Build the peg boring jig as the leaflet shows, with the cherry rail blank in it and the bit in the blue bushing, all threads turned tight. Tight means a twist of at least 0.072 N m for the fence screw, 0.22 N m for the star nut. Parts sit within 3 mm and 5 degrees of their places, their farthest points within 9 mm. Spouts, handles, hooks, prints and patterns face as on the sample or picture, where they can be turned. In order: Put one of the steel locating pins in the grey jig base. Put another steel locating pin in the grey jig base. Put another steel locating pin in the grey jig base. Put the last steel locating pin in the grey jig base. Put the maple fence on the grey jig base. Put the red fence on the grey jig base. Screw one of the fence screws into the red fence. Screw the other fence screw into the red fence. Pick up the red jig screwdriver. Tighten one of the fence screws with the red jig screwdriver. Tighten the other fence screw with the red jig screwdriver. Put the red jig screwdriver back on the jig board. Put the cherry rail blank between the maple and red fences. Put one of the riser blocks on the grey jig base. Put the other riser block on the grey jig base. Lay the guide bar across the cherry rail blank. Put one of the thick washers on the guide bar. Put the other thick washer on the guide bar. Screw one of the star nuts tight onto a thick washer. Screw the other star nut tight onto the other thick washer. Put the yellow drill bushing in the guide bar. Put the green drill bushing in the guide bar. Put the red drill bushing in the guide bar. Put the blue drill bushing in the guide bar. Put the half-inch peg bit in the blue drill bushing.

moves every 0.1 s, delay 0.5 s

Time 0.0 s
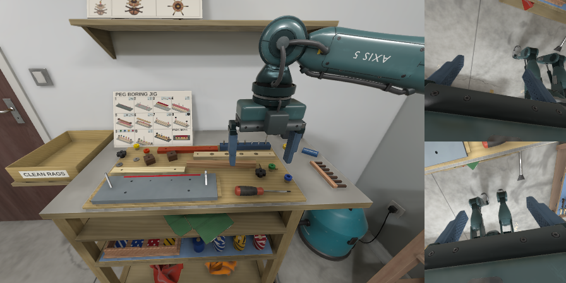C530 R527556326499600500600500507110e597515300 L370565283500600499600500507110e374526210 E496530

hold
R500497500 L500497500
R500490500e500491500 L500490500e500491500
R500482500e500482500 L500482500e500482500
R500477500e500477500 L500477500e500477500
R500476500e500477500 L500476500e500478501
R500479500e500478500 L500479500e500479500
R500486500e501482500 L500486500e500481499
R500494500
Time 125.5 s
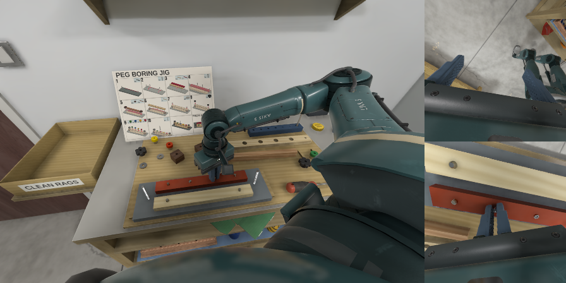C542 R503617335499600500412500452008e576546342 L363562206500600500581500559110e405522146 E464542

R500500500500554500500
R500500500500551500510e500501500
R500500500500533500507
hold
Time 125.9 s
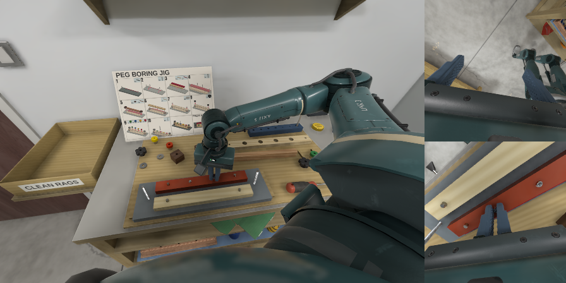C542 R503617335499600500404499528008e576547342 L363562206500600500581500559110e405522146 E464542

hold
hold
hold
R500500500500477500500
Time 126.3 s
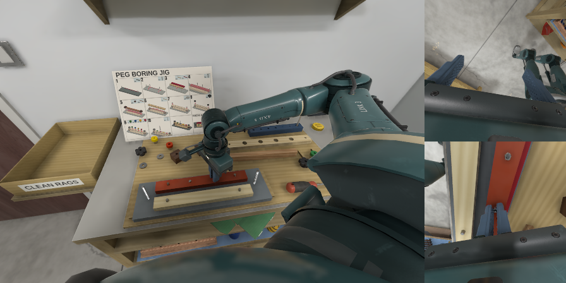C542 R503617335500600500451499587011e576547342 L363561206500600500581500559110e405522146 E464542

R500500500500454500500
R500500500500443500500e498495501
R500500500500443500500
R500500499500443500500
R500500499500443500500
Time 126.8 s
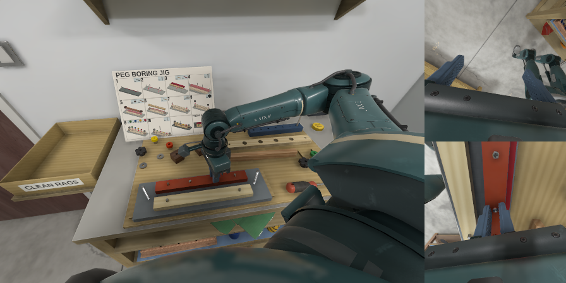C542 R503617335500600500461499592015e576547342 L363561206500600500581500559110e405522146 E464542

R500500500500443500500
R500500500500442500500e499496501
R500500500500442500500
R500500500500443500500
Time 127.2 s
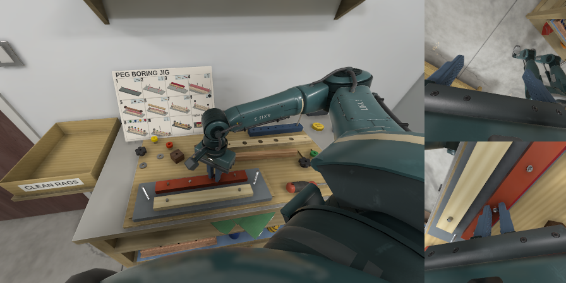C542 R503617335500600501409499542015e576546342 L363561206500600500581500559110e405522146 E464542

R500500500500443500500
R500500501500443500500e499498501
R500500500500443500500
R500500500500443500500
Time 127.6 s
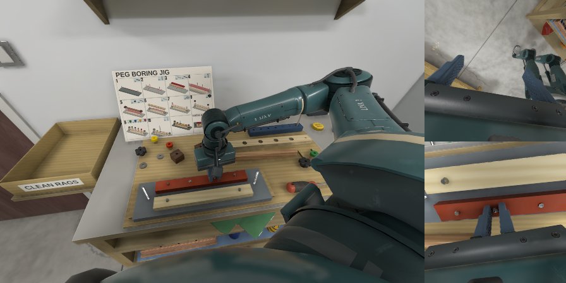C542 R503617334499600500408500461015e576545342 L363561206500600500581500559110e405522146 E464542

R500501500500442500500e499497500 Le500501500
R500500500500442500500
R500500500500443500500
R500500500500443500500
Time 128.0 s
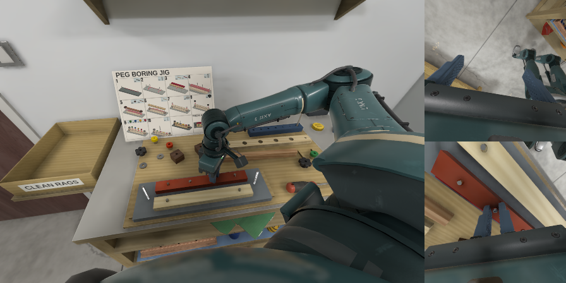C542 R503617334499600500467500406015e576545342 L363562206500600500581500559110e405522146 E464542

R500500500500443500500e498497500
R500500500500443499500
R500500500500443500500
R500500500500443500500
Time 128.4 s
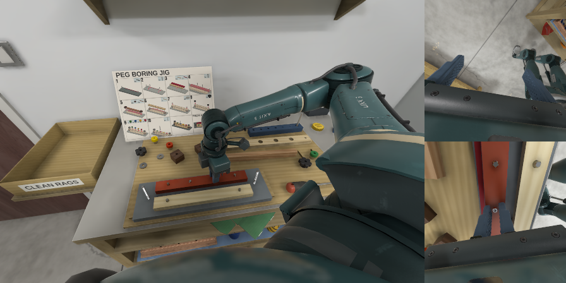C542 R503617335499600501548501412015e575544342 L363562206500600500581500559110e405522146 E464542

R501500500500443500500e499496500
R500500500500442500500
R500500501500442500500
R500500500500443500500
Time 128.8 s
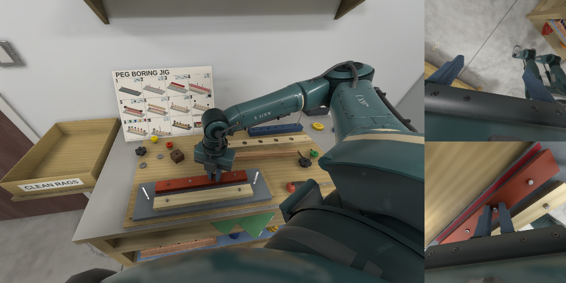C542 R503617334500600500597501476015e575543342 L363561206500600500581500559110e405522146 E464542

R500500500500443500500e499498500
R500500500500447500500
R500500500500466500500
R500500500500487500500
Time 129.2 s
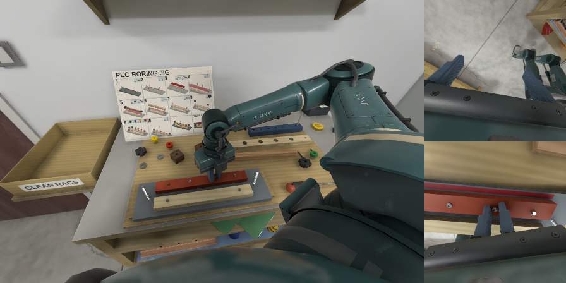C542 R503617334499600500583500556015e575542342 L363562206501600500581500559110e405522146 E464542

hold
R500500500500500500485
hold
hold
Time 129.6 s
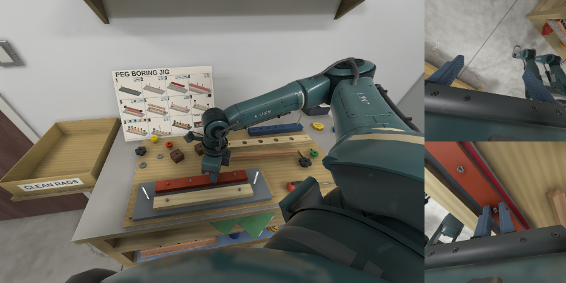C542 R503616334499600500517500599015e575541342 L363561206500600500581500559110e405522146 E464542

hold
hold
hold
R500500500500523500500
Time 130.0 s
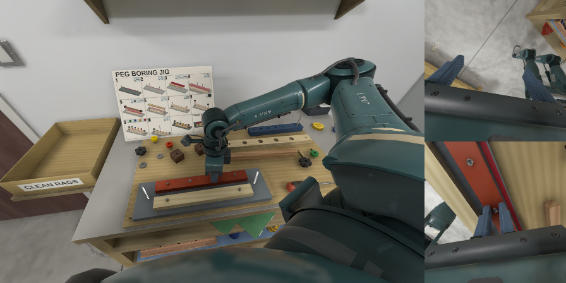C542 R503616334499600500505500600013e575541342 L363561206500600500581500559110e405522146 E464542

R500500500500546500500e500500500
R500500500500556500500
R500500500500557500500
R500500500500557500500e500501500
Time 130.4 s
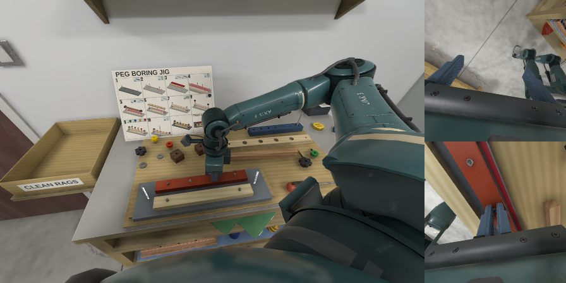C542 R503616334499600500505500600008e575541342 L363561206500600500581500559110e405522146 E464542

R500500500500558500500
R500500500500557500500
R500500500500557500500e499500500
R500500500500558500500
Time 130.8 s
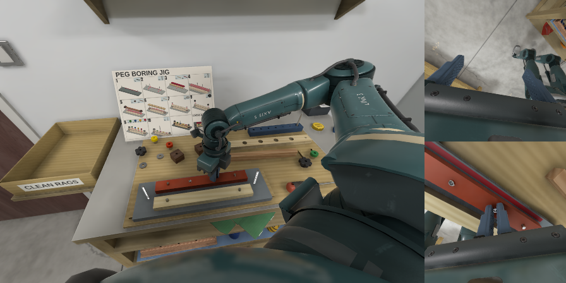C542 R503617334499600500563500578008e575541342 L363561206501600500581500559110e405522146 E464542

R500500500500558500500
R500500500500557500500
R500500500500557500500
R500500500500558500500e500501500
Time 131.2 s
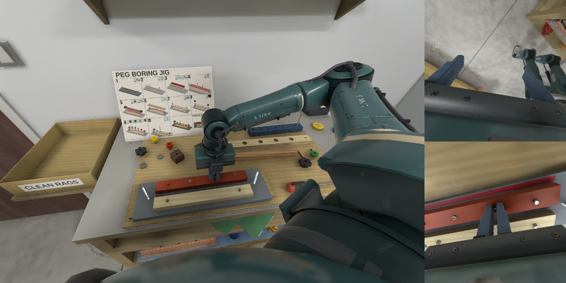C542 R503617334499600500600501506008e575543342 L363561206500600500581500559110e405522146 E464542

R500500500500558500500
R500500500500557500500
R500500500500557500500e501501500
R500500500500557500500
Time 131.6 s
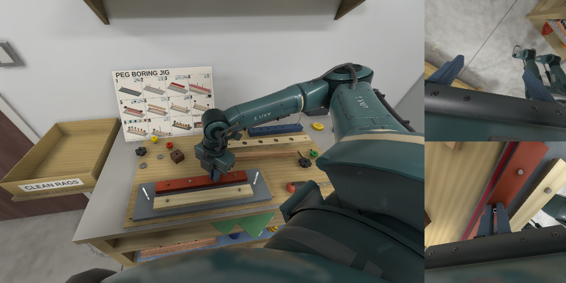C542 R503617334499600500572501430008e575544342 L363562206500600500581500559110e405522146 E464542

R500500500500557500500
R500500500500558500500e500500500 Le501500500
R500500500500558500500 Le499504500
R500500500500557500500
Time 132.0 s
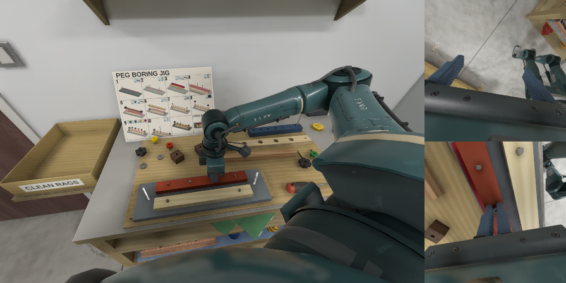C542 R503617334499600500496500400008e576545342 L363562206500600500581500559110e405522146 E464542

R500500500500557500500
R500500500500558500500
R500500500500558500500e500501500
R500500500500557500500
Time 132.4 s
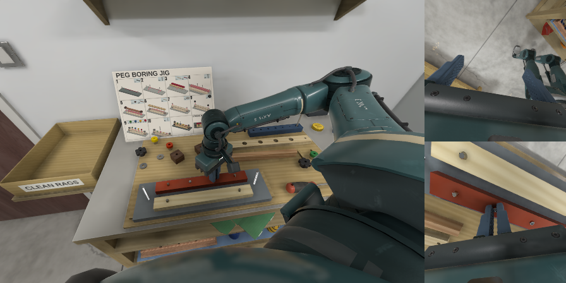C542 R503617335499600500423500436008e576545342 L363562206500600500581500559110e405521146 E464542

R500500500500557500500
R500500500500558500500
R500500500500554500510e500501500
R500500500500534500507
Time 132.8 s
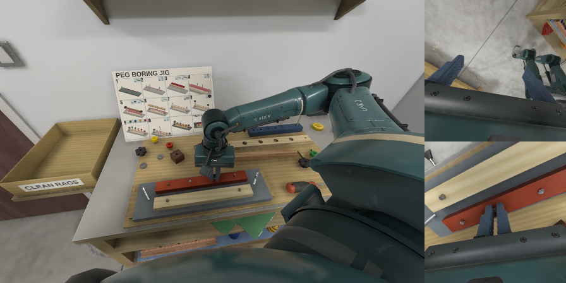C542 R503617335499600500401499513008e576546342 L363562206500600500581500559110e405522146 E464542

R500500500500513500500
hold
hold
hold
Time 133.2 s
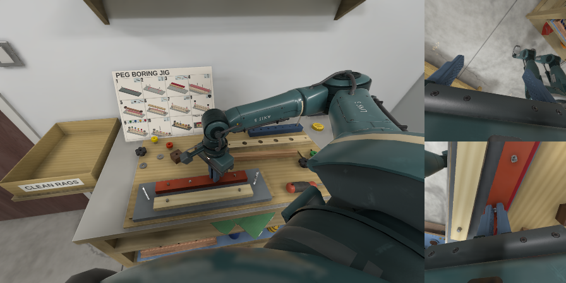C542 R503617334499600500443499582008e576547342 L363562206500600500581500559110e405522146 E464542

R500500500500477500500
R500500500500454500500
R500500500500443500500e498495501
R500500500500443500500
R500500500500443500500
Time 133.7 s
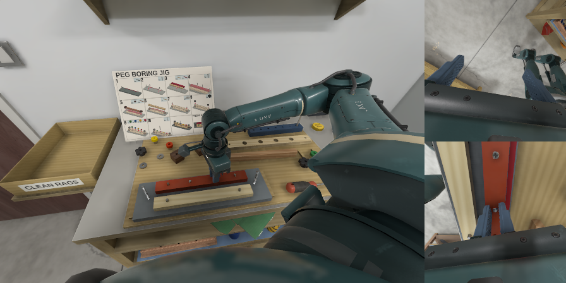C542 R503617335499600500461499592015e576547342 L363561206500600500581500559110e405522146 E464542

R500500500500443500500
R500500500500442500500
R500500500500442500500e499496501
R500500500500443500500
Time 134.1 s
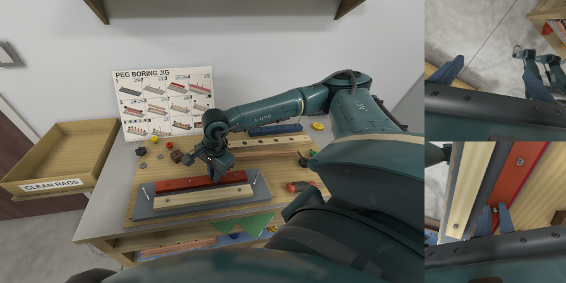C542 R503617335499600500420499560015e576546342 L363561206500600500581500559110e405522146 E464542

R500500499500443500500
R500500500500443500500
R500500500500442500500e499498501
R500500500500443500500
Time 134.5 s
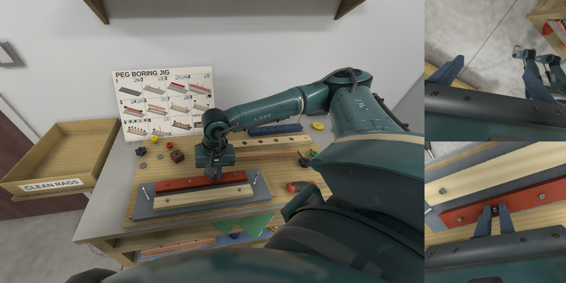C542 R503617335499600500402499481015e576546342 L363561206500600500581500559110e405522146 E464542

R500500500500443500500
R500500500500443500500e499497500 Le500501500
R500500500500443500500
R500500500500442500500
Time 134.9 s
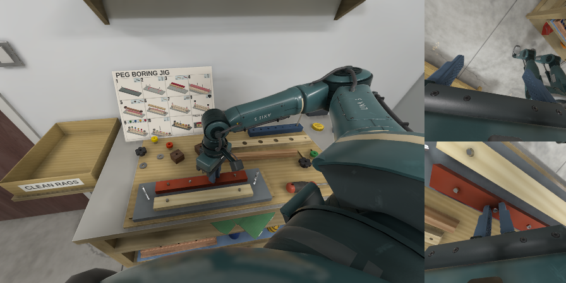C542 R503617334500600500448500414015e576545342 L363562206500600500581500559110e405522146 E464542

R500500500500442500500
R500500500500443500500e499496500
R500500500500443500500
R500500500500443500500
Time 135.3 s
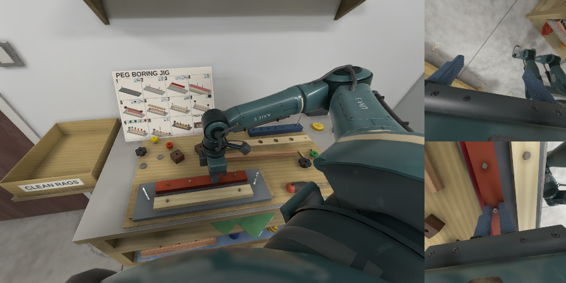C542 R503617335500600500528501404015e575544342 L363562206500600500581500559110e405522146 E464542

R500500500500443500500
R500500500500443500500e498497500
R500500500500443500500 Le501498500
R500500500500442500500
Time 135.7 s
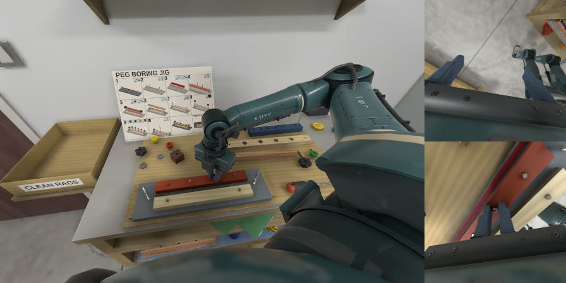C542 R503617334499600500590501457015e575543342 L363561206500600500581500559110e405522146 E464542

R500501500500442500500
R500501500500443499500
R500500500501447500485
R500500500500466500500
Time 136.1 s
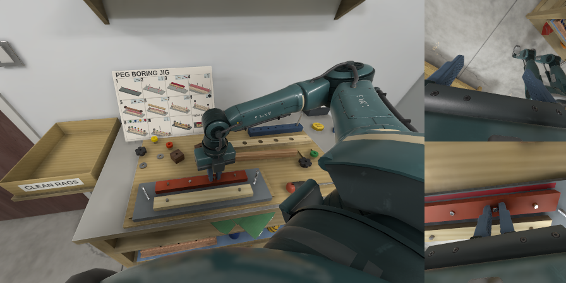C542 R503617334499600500593501537015e575542342 L363561206500600500581500559110e405522146 E464542

R500500500500487500500
hold
hold
hold
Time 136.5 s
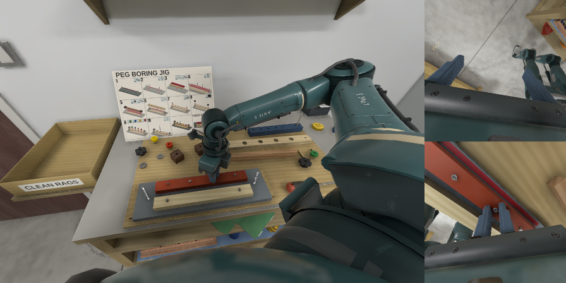C542 R503617334499600500534500594015e575541343 L363561206501600500581500559110e405522146 E464542

R500500500500523500500e501499500
R500500500500546500500
R500500500500556500500e500500500
R500500500500557500500
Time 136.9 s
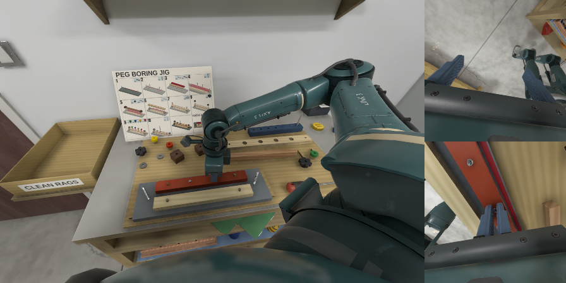C542 R503617334499600500505500600008e575542342 L363561206500600500581500559110e405522146 E464542

R500500500500557500500
R500500500500558500500e501500500
R500500500500558500500
R500500500500557500500
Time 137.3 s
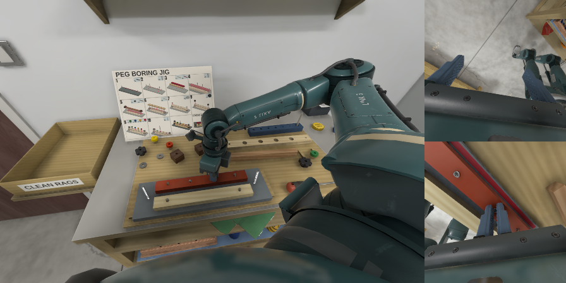C542 R503617334500600500545500589008e575541342 L363561206500600500581500559110e405522146 E464542

R500500500500557500500
R500500500500558500500
R500500500500558500500e500500500
R500500500500557500500
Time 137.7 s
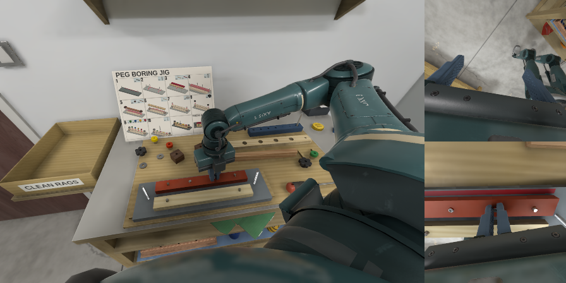C542 R503617334499600500596500526008e575542342 L363562206500600500581500559110e405522146 E464542

R500500500500557500500
R500500500500557500500
R500500500500558500500e500500500 Le501500500
R500500500500558500500 Le499504500
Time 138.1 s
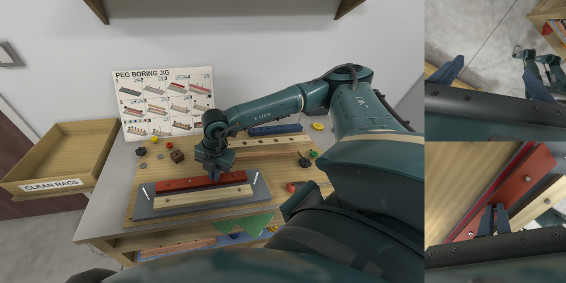C542 R503617335499600500584501446008e575544342 L363562206500600500581500559110e405522146 E464542

R500500500500557500500
R500500500500557500500
R500500500500558500500
R500500500500558500500e499500501
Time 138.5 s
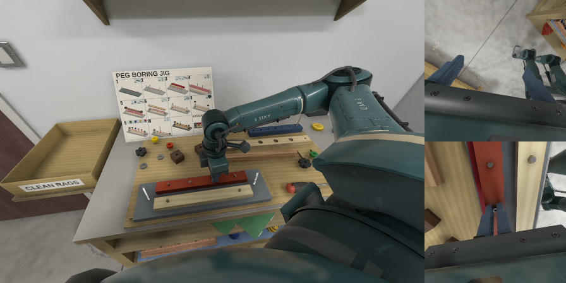C542 R503618334499600500518500402008e576545342 L363562206500600500581500559110e405522146 E464542

R500500500500557500500
R500500500500557500500
R500500500500557500500
R500500500500558500500e500501500
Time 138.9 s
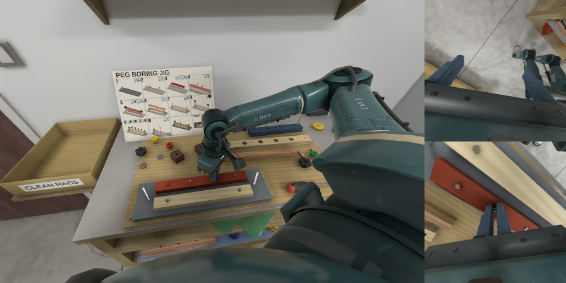C542 R503617334499600500439500421008e576545342 L363562206500600500581500559110e405522146 E464542

R500500500500558500500
R500500500500557500500
R500500500500557500500e500501500
R500500500500554500510
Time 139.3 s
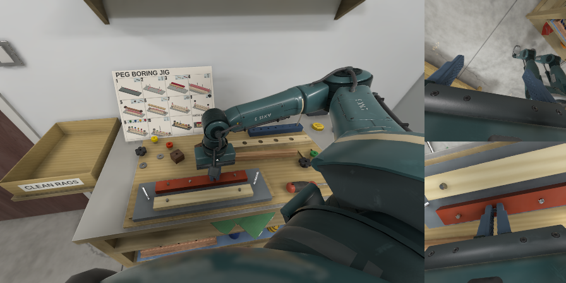C542 R503617334499600500400499492008e576545342 L363561206500600500581500559110e405522146 E464542

R500500500500535500507
hold
R500500500500502500500
hold
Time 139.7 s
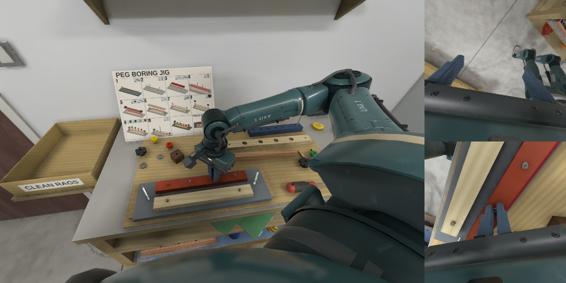C542 R503617334499600500427499568008e576547342 L363562206500600500581500559110e405522146 E464542

hold
R500500500500477500500
R500500500500454500500
R500500500500443500500e499495501
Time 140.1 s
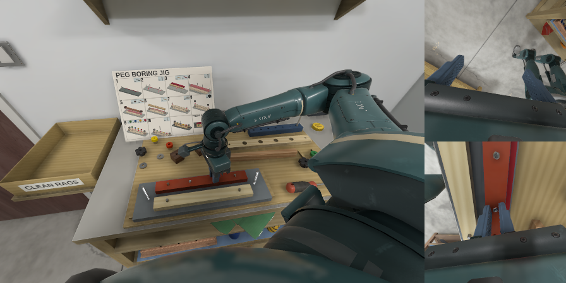C542 R503617334499600500460500592015e576547342 L363562206500600500581500559110e405522146 E464542

R500500500500442500500
R500500500500443500500
R500500500500443500500
R500500500500443500500
R500500500500442500500e500496501
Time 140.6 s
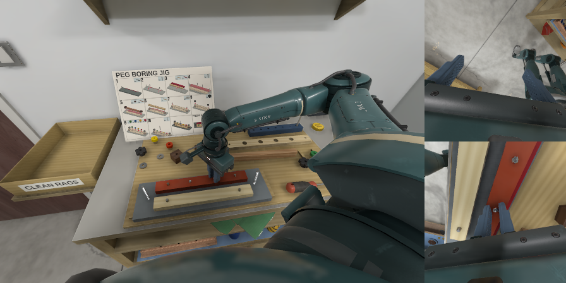C542 R503617334499600500426499567015e576547342 L363562206500600500581500559110e405522146 E464542

R500500500500443500500
R500500500500443500500
R500500500500443500500
R500500500500443500500e499498501
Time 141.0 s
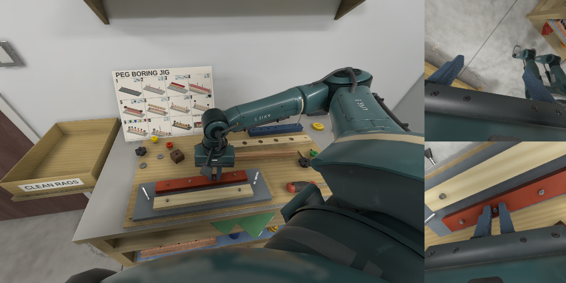C542 R503617334499600500400499490015e576546342 L363561206500600500581500559110e405522146 E464542

R500500500500443500500
R500500500500442500500
R500500500500442500500e500496500 Le500501500
R500500500500443500500
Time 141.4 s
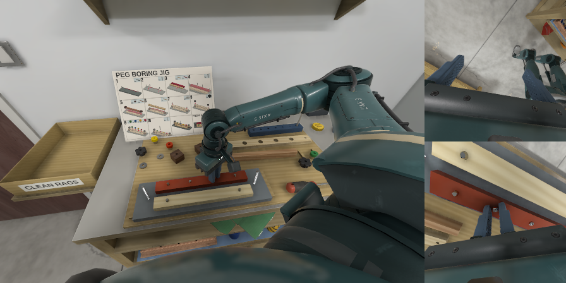C542 R503617334500600500440500420015e576545342 L363562206500600500581500559110e405522146 E464542

R500500500500443500500
R500500500500443500500
R500500500500443500500e499497500
R500500500500443500500
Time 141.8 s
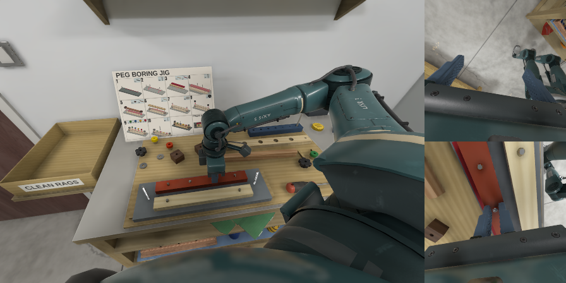C542 R503617334500600501519501402015e576545342 L363562206500600500581500559110e405522146 E464542

R500500500500443500500
R500500500500442500500
R500500500500442500500e498497500
R500500500500443500500 Le500500500
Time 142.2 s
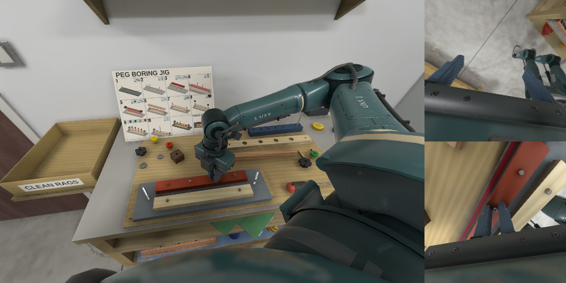C542 R503617334499600501585501448015e575544342 L363561206500600500581500559110e405522146 E464542

R500500500500443500500
R500501500500443500500
R501501500500443499500
R500500500501446500485
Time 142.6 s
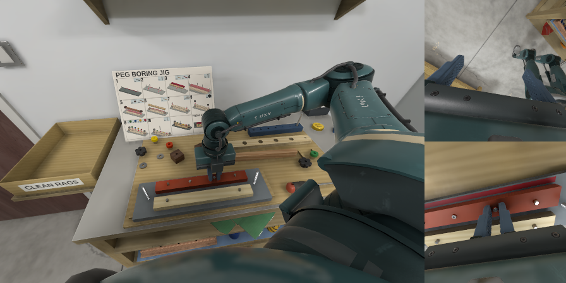C542 R503617334499600500596501528015e575543342 L363561206500600500581500559110e405522146 E464542

R500500500500465500500
hold
R500500500500498500500
hold
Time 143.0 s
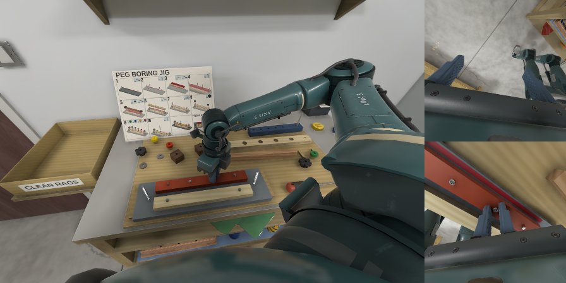C542 R503617334499600500544500590015e575541342 L363561206500600500581500559110e405522146 E464542

hold
R500500500500524500500e500499500
R500500500500547500500
R500500500500556500500
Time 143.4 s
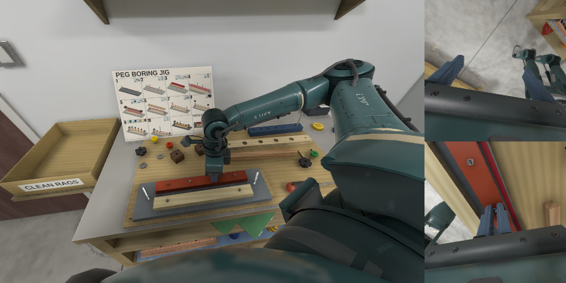C542 R503617334499600500504500600008e575542342 L363561206500600500581500559110e405522146 E464542

R500500500500557500500e500501500
R500500500500557500500
R500500500500557500500
R500500500500557500500e499500500
R500500500500558500500
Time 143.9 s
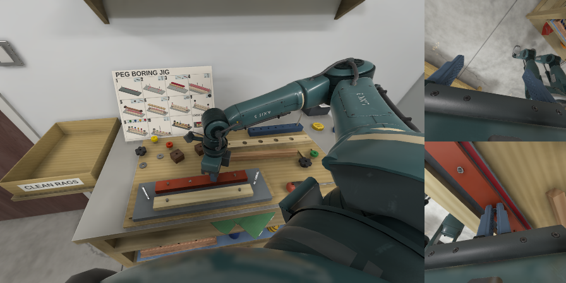C542 R503617334499600500536500593008e575541342 L363561206500600500581500559110e405522146 E464542

R500500500500558500500
R500500500500557500500
R500500500500557500500e499499500
R500500500500558500500
